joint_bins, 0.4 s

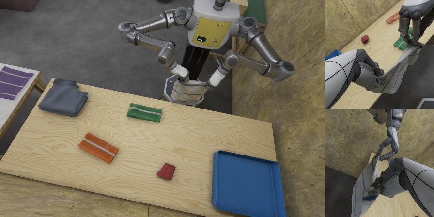R joints 49 73 -40 136 97 -51 -5, 492 -141 290, 0 20 -98, 25 95 19, 0, tips 18 45 134, 27 56 136, 6 57 135, -11 51 131. L joints 74 50 -64 137 67 -81 83, 494 24 289, -25 -8 -96, -91 37 21, 0, tips 17 -44 134, 26 -55 136, 5 -52 135, -11 -51 132. Torso joints 769. Base. Camera 1136 -251 1150, -43 0 -90, -15 99 8

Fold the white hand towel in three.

115 114 113 114 104 134 113 0 128 128 128 128 128 128 128 128 128 128 128 128 104 121 108 122 72 136 124 0 128 128 128 128 128 128 128 128 128 128 128 128 128 128 128 128
